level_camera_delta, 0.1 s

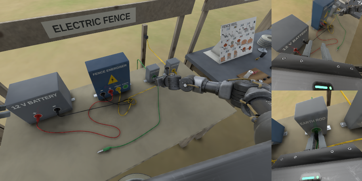R 143 623 635, -34 58 74, 91 0 42, 12. L -463 382 226, 49 57 65, 79 1 -61, 30. Base. Camera 682, 0 77 64, 100 0 0

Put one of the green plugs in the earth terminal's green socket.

R493500514500500500488 L499501502500500500500 B500500500
